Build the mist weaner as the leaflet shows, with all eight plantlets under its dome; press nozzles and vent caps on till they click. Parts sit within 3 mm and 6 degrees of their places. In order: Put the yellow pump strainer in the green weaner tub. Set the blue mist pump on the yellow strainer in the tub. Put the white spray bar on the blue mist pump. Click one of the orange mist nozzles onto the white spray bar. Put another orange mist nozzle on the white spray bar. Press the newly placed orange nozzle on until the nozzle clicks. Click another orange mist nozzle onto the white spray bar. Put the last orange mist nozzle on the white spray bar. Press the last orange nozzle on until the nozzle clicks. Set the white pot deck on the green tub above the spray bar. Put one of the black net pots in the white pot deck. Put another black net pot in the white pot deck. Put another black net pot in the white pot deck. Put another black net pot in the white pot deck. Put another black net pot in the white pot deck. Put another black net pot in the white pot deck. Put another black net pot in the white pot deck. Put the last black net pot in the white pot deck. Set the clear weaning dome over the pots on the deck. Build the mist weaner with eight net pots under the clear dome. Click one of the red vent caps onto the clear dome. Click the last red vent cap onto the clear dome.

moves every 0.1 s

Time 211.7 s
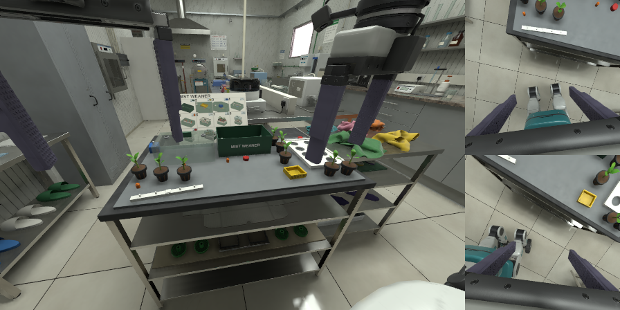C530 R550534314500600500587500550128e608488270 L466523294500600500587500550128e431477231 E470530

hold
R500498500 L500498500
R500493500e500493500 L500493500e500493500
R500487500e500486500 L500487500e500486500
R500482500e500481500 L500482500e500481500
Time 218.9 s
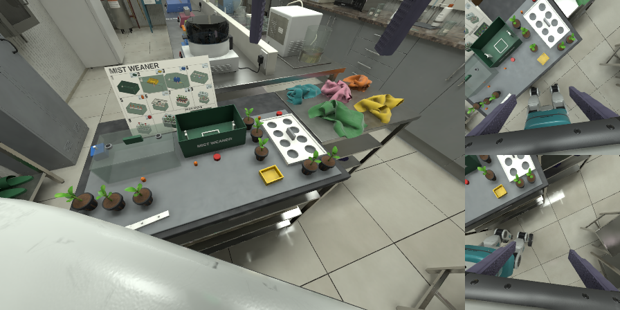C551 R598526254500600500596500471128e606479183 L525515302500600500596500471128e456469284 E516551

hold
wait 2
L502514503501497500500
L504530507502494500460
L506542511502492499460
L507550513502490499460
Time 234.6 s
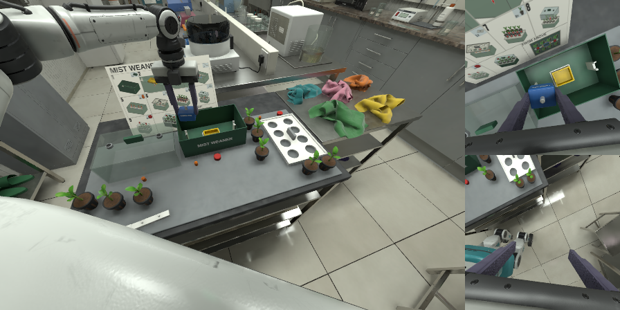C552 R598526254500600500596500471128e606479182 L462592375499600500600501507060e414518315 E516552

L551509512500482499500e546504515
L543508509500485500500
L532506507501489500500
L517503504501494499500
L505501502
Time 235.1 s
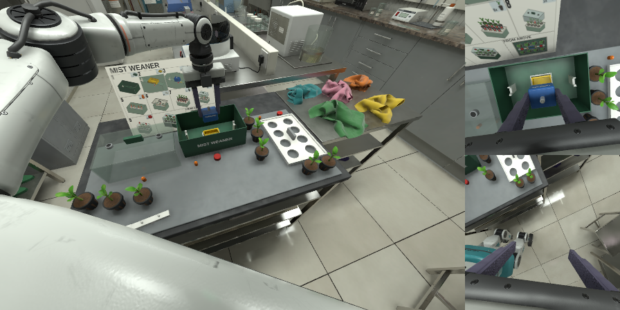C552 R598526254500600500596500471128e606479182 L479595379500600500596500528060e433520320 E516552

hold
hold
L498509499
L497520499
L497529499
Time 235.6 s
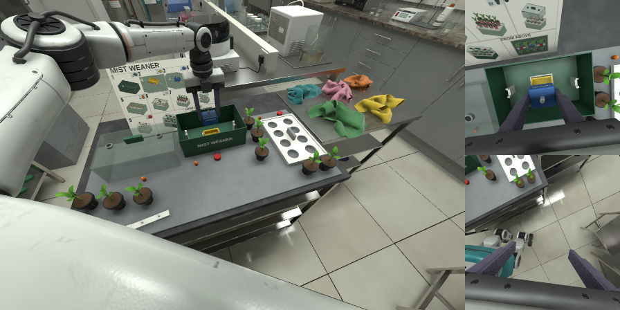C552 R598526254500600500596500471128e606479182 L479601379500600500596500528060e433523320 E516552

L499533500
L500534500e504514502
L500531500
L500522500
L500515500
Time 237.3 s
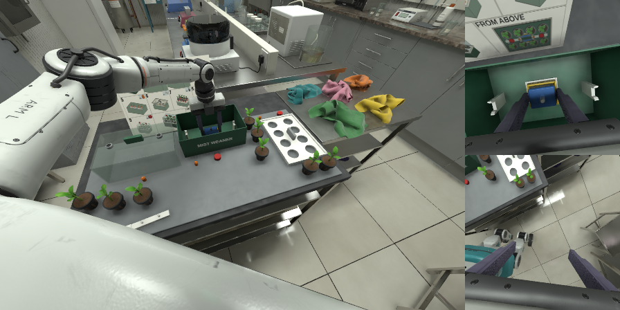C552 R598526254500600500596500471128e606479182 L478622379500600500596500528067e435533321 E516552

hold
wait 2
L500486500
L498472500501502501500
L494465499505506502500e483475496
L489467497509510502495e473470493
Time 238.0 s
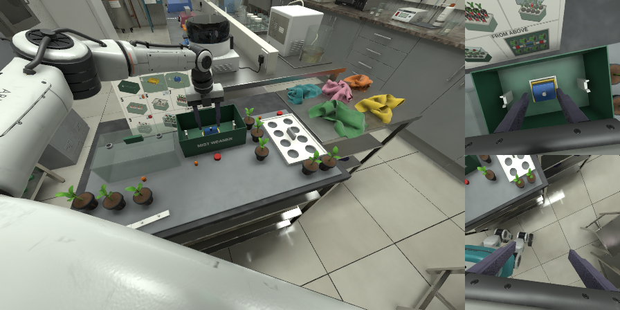C552 R598526254500600500596500471128e606479182 L477610378499600506598500522067e431527320 E516552

L485474497511512502500e467476490
L484482497511513502500e466484488
L485486497512514501500e466488487
L485487497512514501500e466490485
L485487497512514500495e466493483
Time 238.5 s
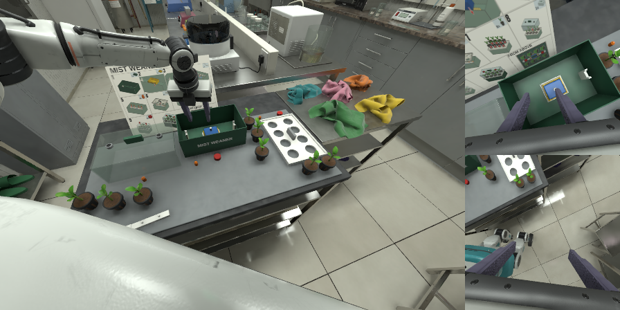C551 R598526254500600500596500471128e606479183 L468600377501596529600500496056e412518314 E516552

L486487497512514499500
L486488497512514499495
L487489496512514498500
L487492496512514497495
L487494494512514497500
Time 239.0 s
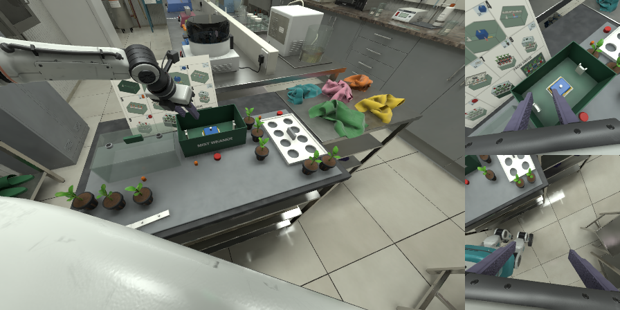C551 R598526254500600500596500471128e606479183 L460594375516586549595500469047e392519302 E516552

L486495487511514496495
L484495478509515496500
L483496464505515498495
L483498453502513499500
L484499449501512499500
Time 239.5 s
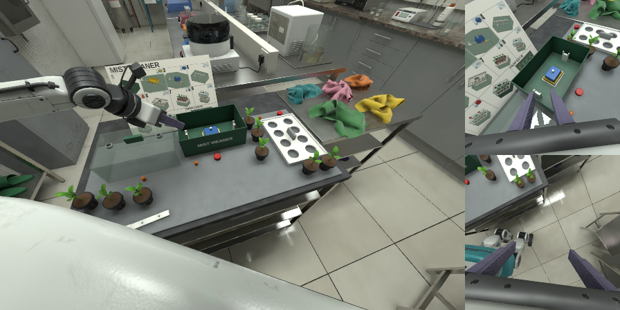C552 R598526254500600500596500471128e606479183 L452592357534578552584500445037e372530278 E516552

L484500447500512500500
L483500447499512501500e486532441
L483501447498512501500e492534439
L484501446498513500497
L483501446499513500500
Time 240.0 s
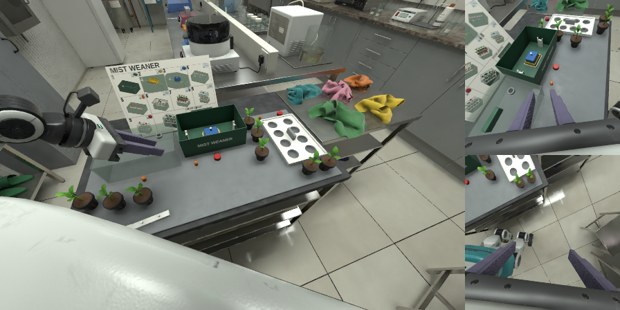C552 R598526254500600500596500471128e606479182 L442592328545578543568501427037e365548244 E516552

L483501446499512500500e513525437
L483502445498512501500e518521440
L483503446498512501500e522515441
L483503449498512500500e524508448
L488503464498509500500
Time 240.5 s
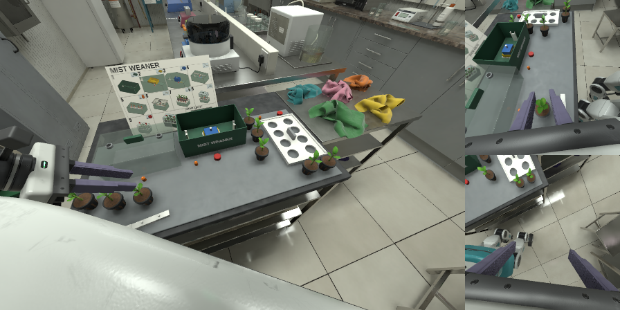C551 R598526254500600500596500471128e606479183 L433592300553578533551501414034e375558211 E516552

L493503480498505500500
L496503488498503500500e503492489
L496503490499503500500e502489490
L496502489e504490489
L497502489500502500500e503480487
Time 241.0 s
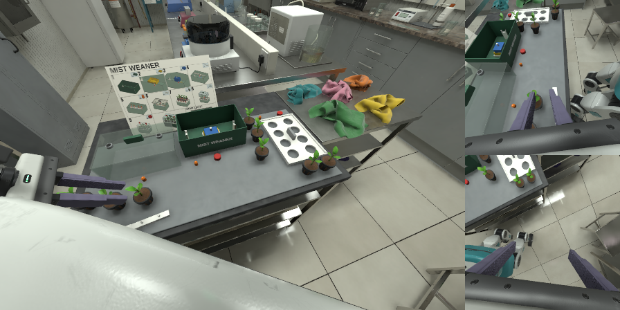C552 R598526254500600500596500471128e606479183 L431593293555579529547500412034e379555202 E516552

L497502489500503500500e499462488
L498502489500503499500e498446489
Re500500499 L499502488500503499500e499429494
L497504489500502500500e501419504
L494519485500503501500e503439509
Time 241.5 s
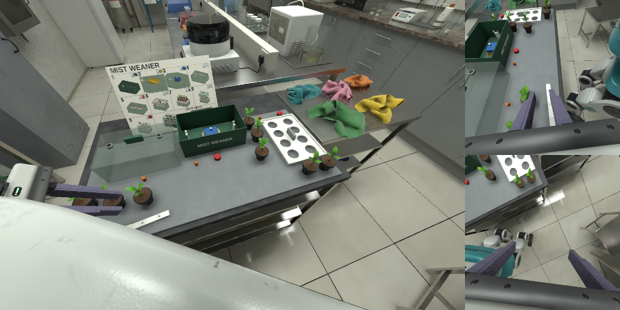C551 R598526254500600500596500471128e606479183 L429596287556578526542500409034e379523199 E516552

L492535480500504501500e501470509
L494538484500503500500e495490512
L497534492e490501516
L499521498
L500507500
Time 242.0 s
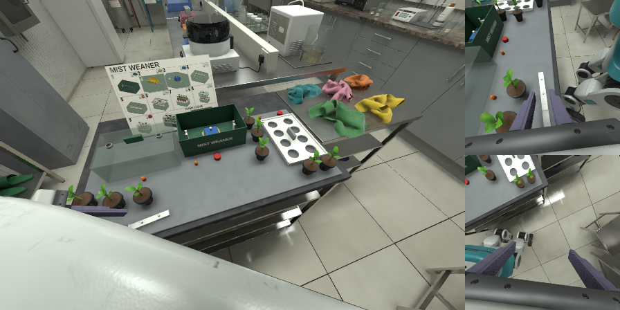C552 R598526254500600500596500471128e606479182 L427612282557578524539500408034e376516205 E516552

hold
hold
L500508500
L500517500
L500523500
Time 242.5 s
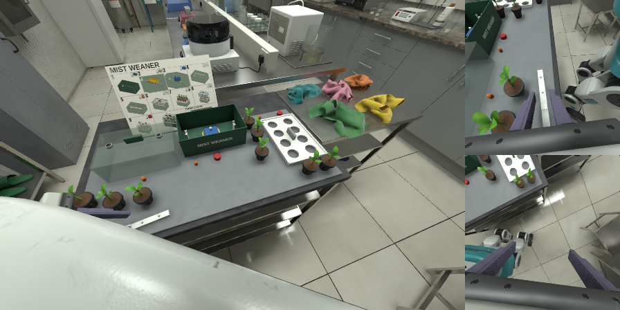C552 R598526254500600500596500471128e606479183 L427617282557579524538500408034e375518207 E516552

L500524500500500501495
L500519500
L500513500
hold
L500502500
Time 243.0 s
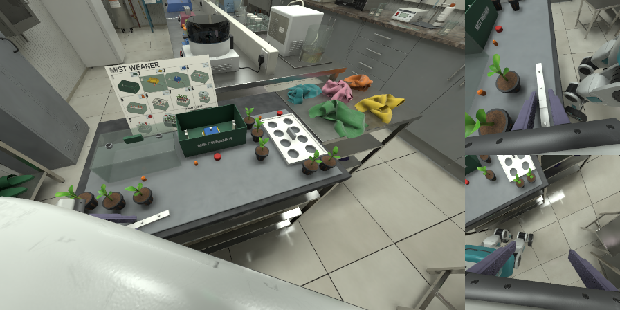C552 R598526254500600500596500471128e606479182 L427624282556579524539500408029e371521212 E516552

L500500500500500500495
hold
L499500500500500500495
hold
L500500500500500500495
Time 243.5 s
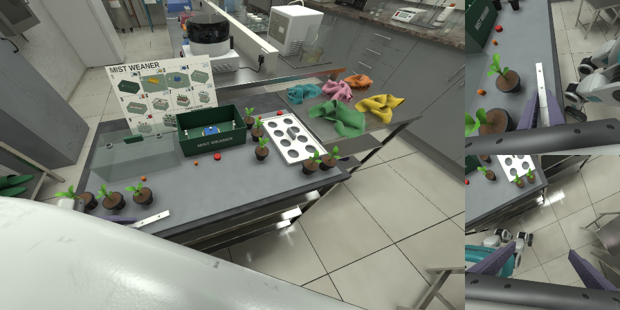C552 R598526254500600500596500471128e606479183 L427624282556579524538500408018e371521212 E516552

hold
hold
L500486500
L501472501500500500495
L502460503
L504452505
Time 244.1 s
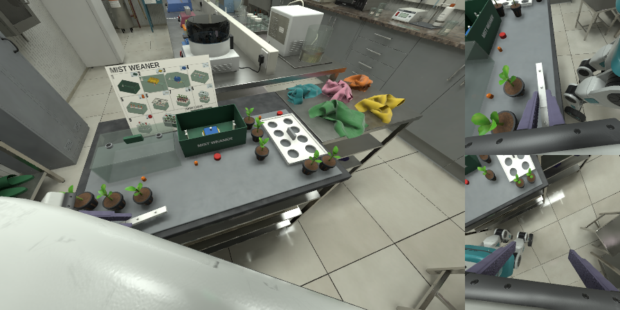C551 R598526254500600500596500471128e606479183 L428613283556579524539501408017e375516207 E516552

L505449508
L508451513500501499500
L514461524
L520474536500501498500
L524487543
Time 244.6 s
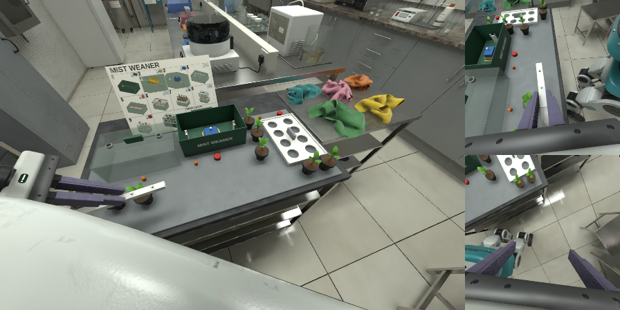C551 R598526254500600500596500471128e605479183 L434591293556580522537500407017e374511211 E516552

L525495546501501499500
L526499547501501500500
L526500547501501500500
L526500547501501499500
L526500547501501499500
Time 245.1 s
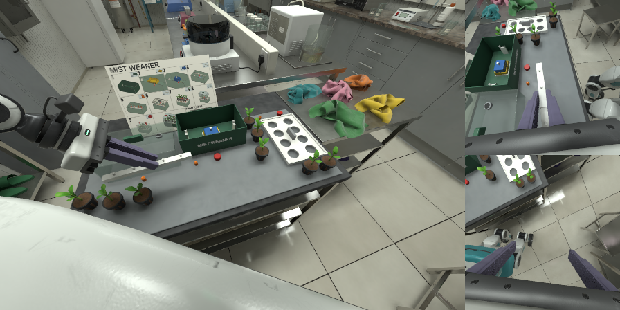C552 R598526254500600500596500471128e606479182 L448590318558579520534499406017e365518246 E516552

L526500546501501500500
L525499546501501500500
L525500546
L525500546501501500500
L525500546
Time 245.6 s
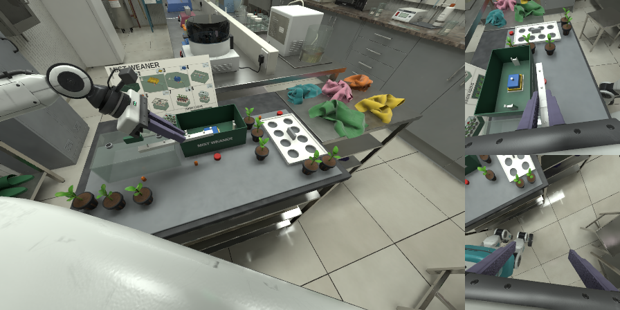C552 R598526254500600500596500471128e606479182 L463590343558579519532499405017e371538276 E516552

L525500546501501500500e528525545
L525501546e532519543
L525502546501501500500e535516540
L525507545e537514537
L523511543501501501500e537511532
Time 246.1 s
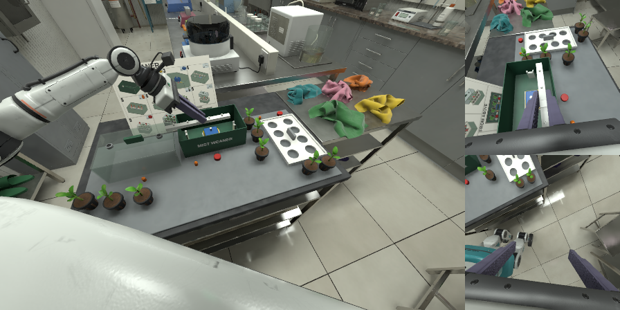C551 R598526254500600500596500471128e606479182 L477592368559579517529499404017e390550299 E516552

L519513536e533508525
L514512527
L506507515501500500500
L500502505
L499500500
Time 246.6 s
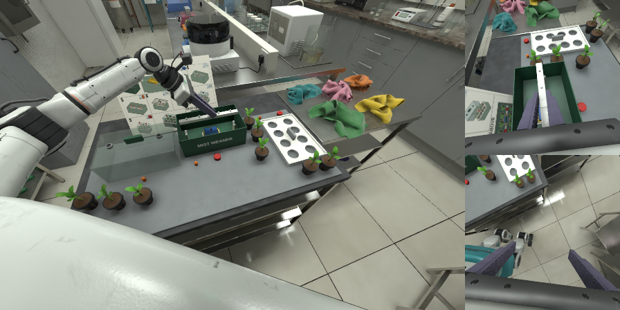C552 R598526254500600500596500471128e606479182 L484596380559579517528500404017e401553307 E516552

hold
hold
hold
L499511500
L498522500
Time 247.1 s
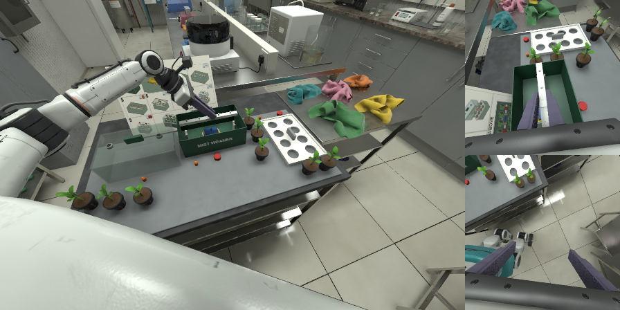C551 R598526254500600500596500471128e606479183 L483600380559579517528500404017e401553307 E516552

L499528500
L499528500
L500521500
L500512500
L500508500
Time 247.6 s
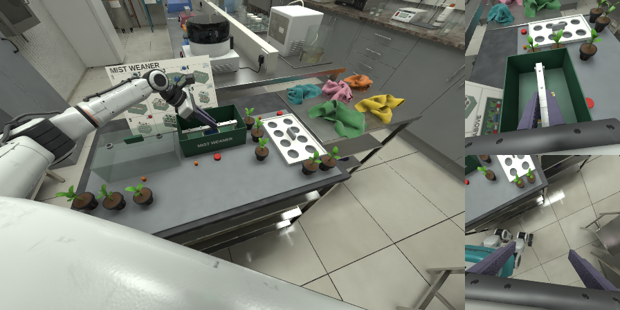C552 R598526254500600500596500471128e606479182 L483611380559579517528500404017e402558306 E516552

L500507500
L500505500
hold
hold
L500500500500501500510
L500500500500501500507
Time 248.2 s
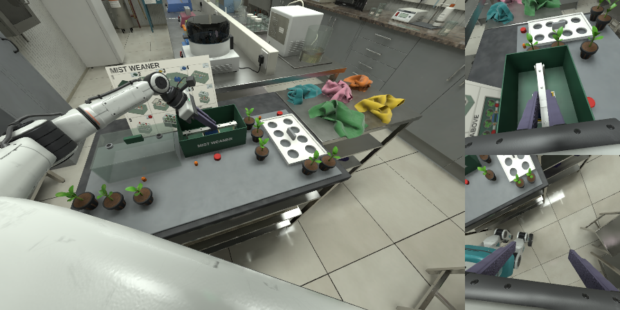C551 R598526254500600500596500471128e606479183 L483612380559579517528500404017e402559306 E516552

L500500500500500500500
hold
hold
hold
hold
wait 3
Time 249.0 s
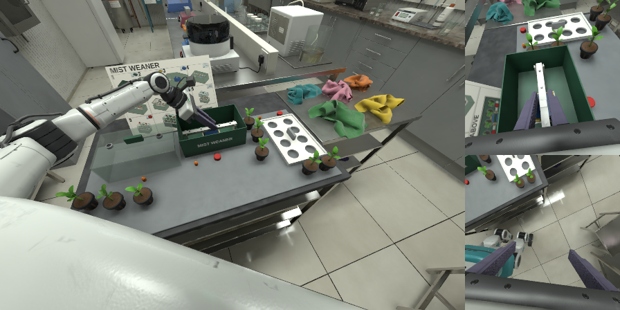C552 R598526254500600500596500471128e606479182 L483612380559579517528500404024e402559306 E516552

L499486498500500501500
L498472493499500503506
L493463483498500508500
L488463472496500513500e489472501
L485475464494500516500e491477500
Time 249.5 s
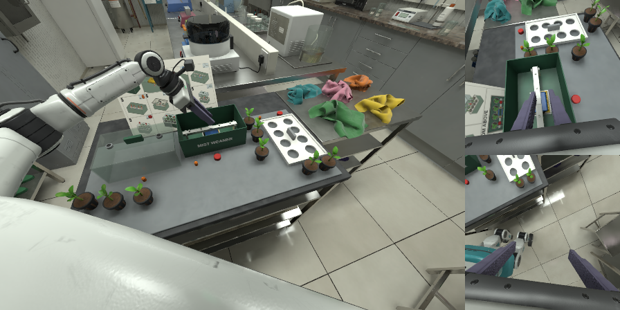C552 R598526254500600500596500471128e606479182 L480598373549586515528501404030e398550306 E516552

L484490460494500518500e495484500
L483499459494500518500
L483502459493499518500
L482506459493499519500
L483511461494500518500
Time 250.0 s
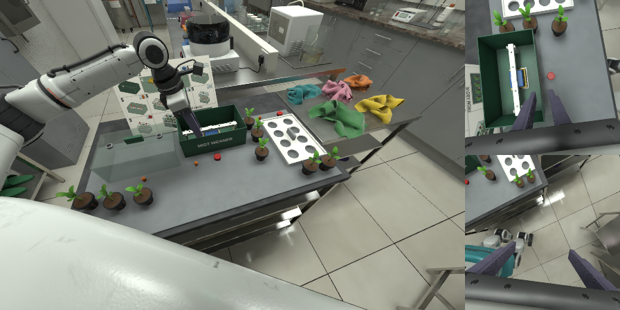C551 R598526254500600500596500471128e606479182 L470596351518598506529501404030e397545306 E516552

L487528469495500514500
L491542479496500510500
L495543487497500506500
L498534493498501503500
L499519497
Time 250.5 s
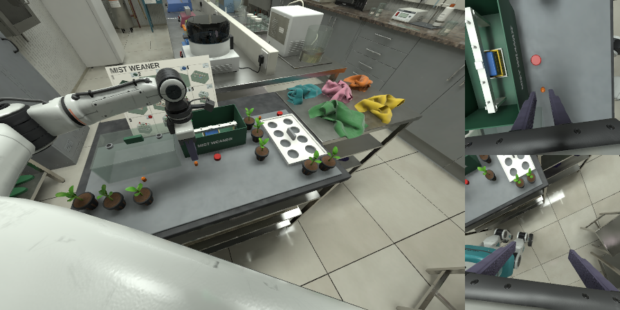C552 R598526254500600500596500471128e606479182 L466615340500600500529500404030e399550306 E516552

hold
hold
L500500500
L500501500
L499508500
L499516500e499502499
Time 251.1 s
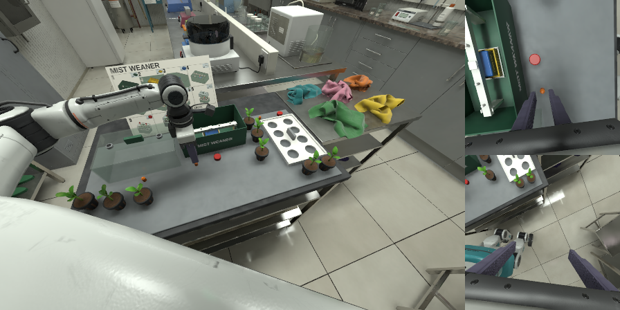C551 R598526254500600500596500471128e606479182 L465618340500600500529500404030e398551306 E516552

L499521500
L499521501
L500518500
L500512500
L500505500
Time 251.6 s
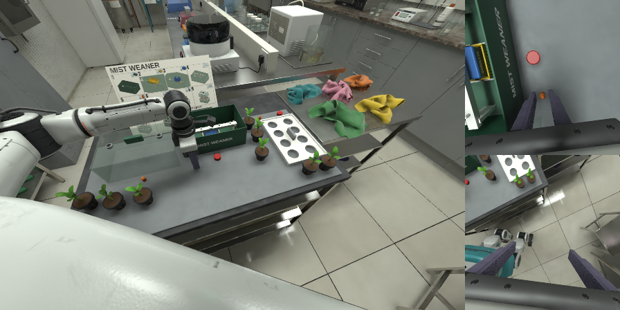C552 R598526254500600500596500471128e606479182 L465627340500600500529500404030e399554305 E516552

hold
L500500500500499501500
L500500500500499501470
L501500500500500500500
hold
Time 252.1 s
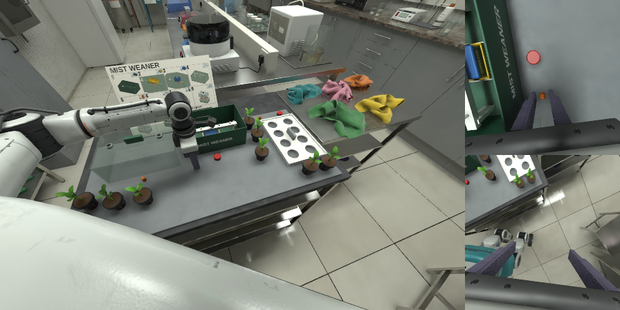C552 R598526254500600500596500471128e606479182 L465628340500600500529500404030e399554305 E516552

hold
hold
hold
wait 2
L499487500
L499472501
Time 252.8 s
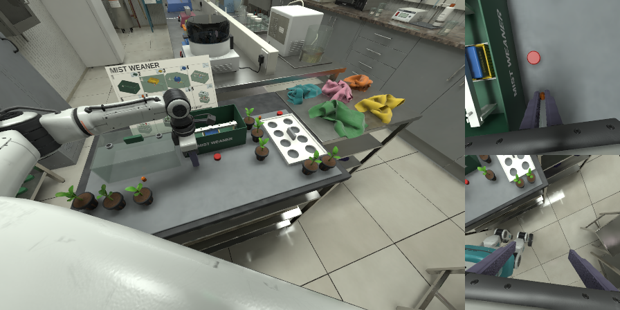C552 R598526254500600500596500471128e606479182 L465624340500600500529500404012e399553305 E516552

L499459503
L499452505
L498448507
L497451512
L493466527e508484508
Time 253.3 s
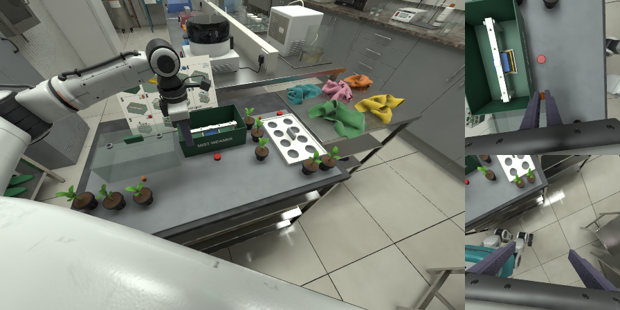C551 R598526254500600500596500471128e606479183 L464598346500600500529500404012e399545308 E516552

L489484543e513489510
L487499550e517495511
L487508549501501500500
L489512542
L492511532
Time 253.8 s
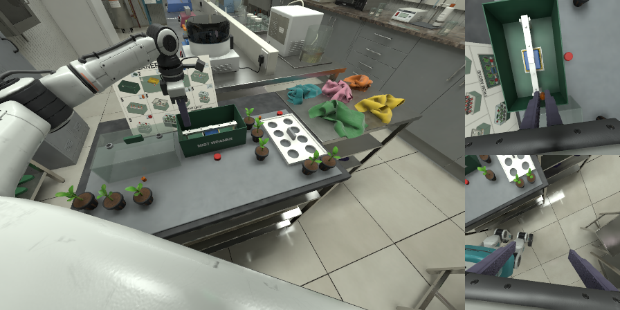C552 R598526254500600500596500471128e606479182 L458599369500600499528499404012e408542313 E516552

L496507518
hold
hold
hold
L498510500
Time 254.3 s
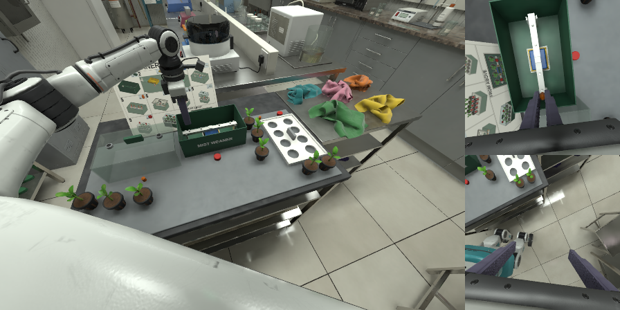C551 R598526254500600500596500471128e606479182 L457601372500600500528500404012e410542314 E516552

L497518500
L498522500
L499520500
L500512500
hold
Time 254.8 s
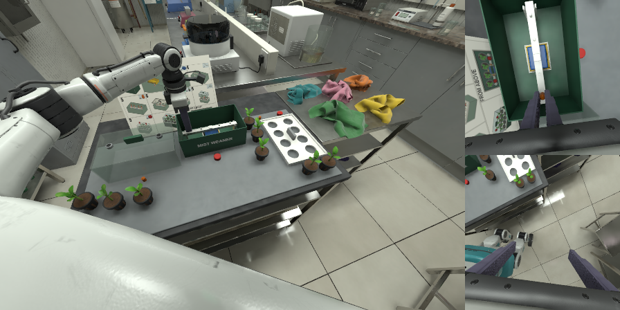C552 R598526254500600500596500471128e606479182 L457610372500600500528500404012e410546313 E516552

L501500500
hold
hold
L500502500
L500503500
L500504500
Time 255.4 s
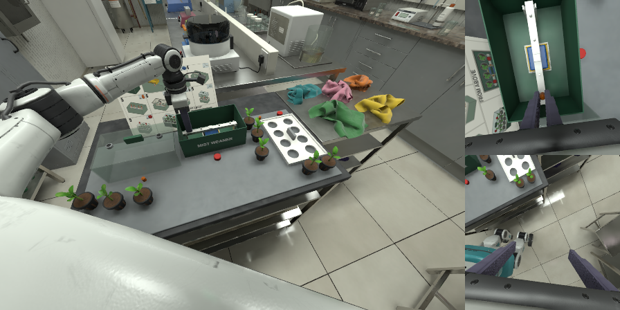C551 R598526254500600500596500471128e606479183 L457610372500600500528500404012e410546314 E516552

L500505500
L500507500
L500509500
L500511500
L500513500
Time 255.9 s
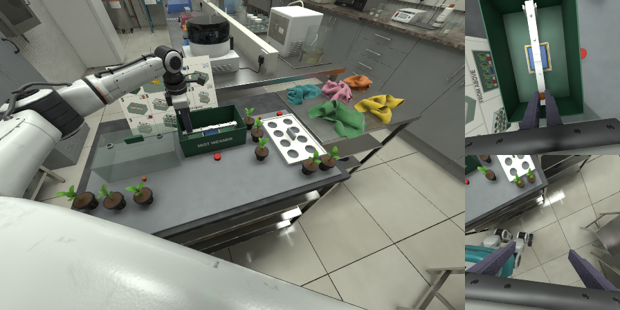C551 R598526254500600500596500471128e606480183 L457611373500600501528501404012e410547314 E516552

L500514500
L500515500
L500516500
L500517500
L500518500
L500519499
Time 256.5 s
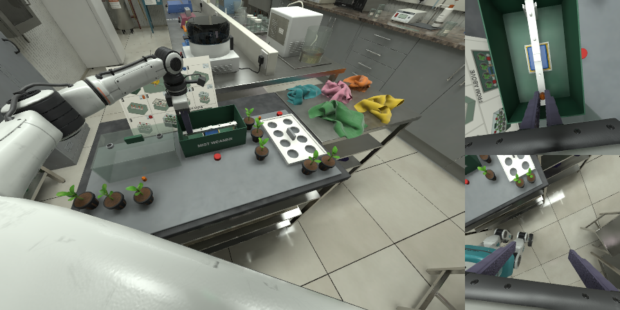C551 R598526254500600500596500471128e606480183 L457612373500600501529501404012e410548314 E516552

L500518500
L500517500
hold
hold
L501509500
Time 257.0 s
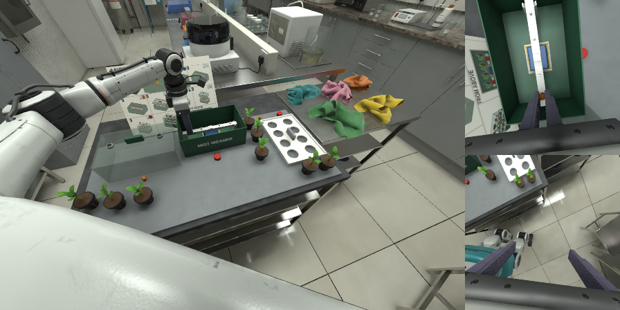C551 R598526254500600500596500471128e606480183 L457612373500600501529501404012e410548314 E516552

L502503500
L502501500
L502500500500500500510
L501500500500500500508
hold
